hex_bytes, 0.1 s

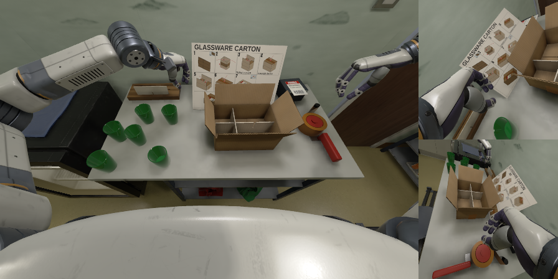R 457 308 378, -12 97 -21, -86 0 51, 10, tips 15 34 124, 21 59 125, 4 59 125, -12 60 122, -28 62 109. L -106 334 475, 8 99 16, -55 17 -81, 21, tips 15 -29 124, 24 -65 126, 6 -65 125, -10 -40 66, -21 -39 60. Base. Head 0 57. Camera 555, 0 84 54, 100 0 0

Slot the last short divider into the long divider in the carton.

8038017FC7F5802806E4E8008008008008008008008008008008008008008008006D17E383E8037DD753C84800800800800800800800800800800800800800800800800800800800800
